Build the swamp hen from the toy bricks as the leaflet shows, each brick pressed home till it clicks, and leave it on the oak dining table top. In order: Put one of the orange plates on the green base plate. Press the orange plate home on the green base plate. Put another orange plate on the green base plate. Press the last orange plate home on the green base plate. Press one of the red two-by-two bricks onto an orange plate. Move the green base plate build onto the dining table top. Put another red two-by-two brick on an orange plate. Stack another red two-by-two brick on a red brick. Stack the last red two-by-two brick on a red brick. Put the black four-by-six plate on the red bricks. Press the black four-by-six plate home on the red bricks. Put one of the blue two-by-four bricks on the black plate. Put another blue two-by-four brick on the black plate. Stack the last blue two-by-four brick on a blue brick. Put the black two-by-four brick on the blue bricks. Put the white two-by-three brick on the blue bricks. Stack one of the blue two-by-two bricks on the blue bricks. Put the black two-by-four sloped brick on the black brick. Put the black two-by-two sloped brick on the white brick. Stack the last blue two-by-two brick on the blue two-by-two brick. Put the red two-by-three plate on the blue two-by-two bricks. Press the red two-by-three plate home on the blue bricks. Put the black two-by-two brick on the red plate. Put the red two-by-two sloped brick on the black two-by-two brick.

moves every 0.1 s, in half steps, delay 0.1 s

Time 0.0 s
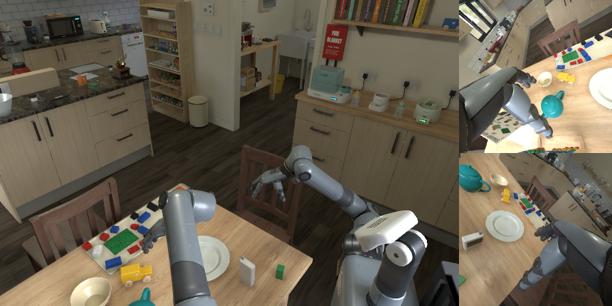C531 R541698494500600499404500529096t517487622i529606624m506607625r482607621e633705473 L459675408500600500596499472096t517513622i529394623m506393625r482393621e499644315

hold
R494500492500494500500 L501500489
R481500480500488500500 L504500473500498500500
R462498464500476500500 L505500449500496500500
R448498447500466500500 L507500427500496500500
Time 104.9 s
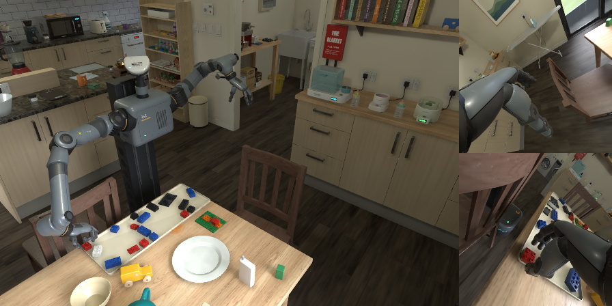C531 R340766494500600499563501578043t517517623i526576625m506577625r487540567e321668544 L516668669500600500409500541096t517513622i529394623m506393625r482393621e455649754

R502520499t500503500i500497500m500497500
R498516501t500505500i499495500m500495500
R500510500i499495500m500495500
R500506500t500504500i499494500m500495500
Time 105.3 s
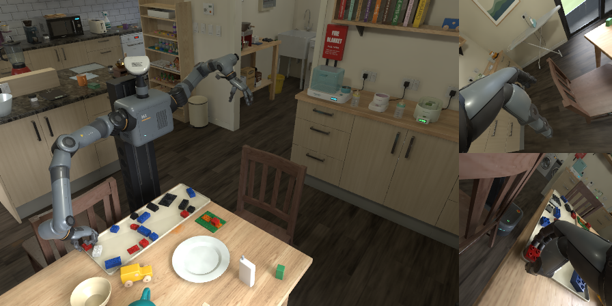C531 R340770494500600500563500578037t517520624i526573625m506573625r487540567e323670542 L516668669500600500409500541096t517513622i529394623m506393625r482393621e455649754

Rt500504500i499494500m500495500
Rt500499500i499494500m500495500
Ri500499500m500494500
Rt501509498i500495498m500496498r500500499
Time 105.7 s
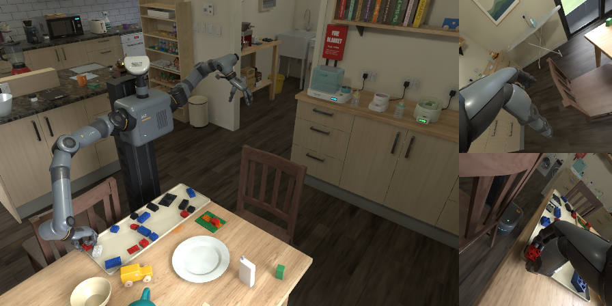C531 R340771494500600500563500578032t517521624i525568625m506569625r487540567e323671542 L516668669500600500409500541096t517513622i529394623m506393625r482393621e455649754

Rt502524494i499489497m500491496r500500497
R499496498t504537487i499482494m500486493
R500492500t504539485i498481494m500483493r500500497
R501484502t504537485i498479493m500482492r500500497
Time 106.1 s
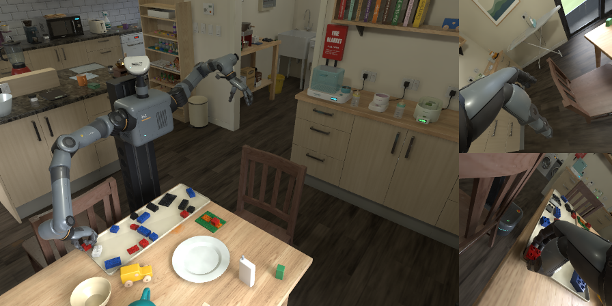C531 R340770494500600499563501578026t517525623i525567625m506567624r487540564e323671542 L516668669500600500409500541096t517513622i529394623m506393625r482393621e455649754

R500472500r500500497
R500464500t505536485r500500497
R500462500r500500497
R500474500
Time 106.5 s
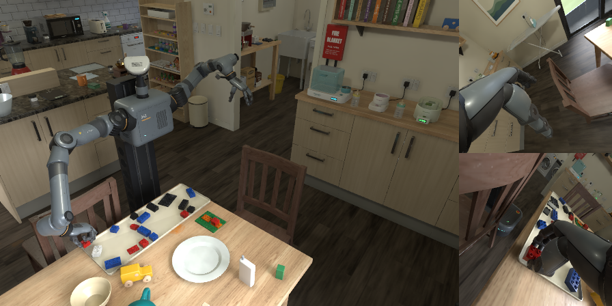C531 R340764494500600499563501578025t516525623i525567625m506567624r487540560e321667544 L516668669500600500409500541096t517513622i529394623m506393625r482393621e455649754

Rr500501498
R500500500
hold
R503500503t506536485m500481492r500501499
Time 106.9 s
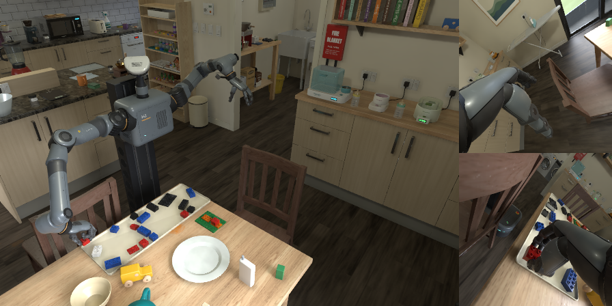C531 R340762494500600500563500578025t516525623i525567625m506567624r487541558e320665544 L516668669500600500409500541096t517513622i529394623m506393625r482393621e455649754

R516498507
R534498513
R556496521r500501499
R578496529
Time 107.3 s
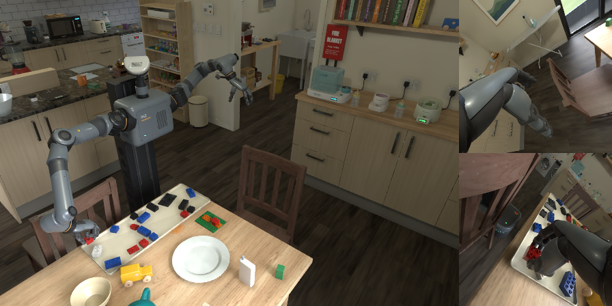C531 R347762497500600500563500578025t516525623i525567625m506567624r487542557e319664545 L516668669500600500409500541096t517513622i529394623m506393625r482393621e455649754

R591494534
R596494537500500503500
R599494538
R599496538
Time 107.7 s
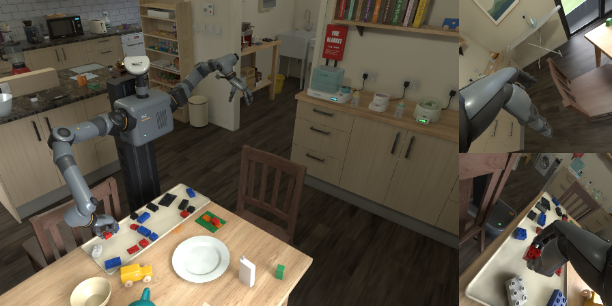C531 R365761503499600499563501578025t516525623i525567625m506567624r486543557e320662545 L516668669500600500409500541096t517513622i529394623m506393625r482393621e455649754

R597496536e522498489
R597496536
R600494536
R599496538498500501500
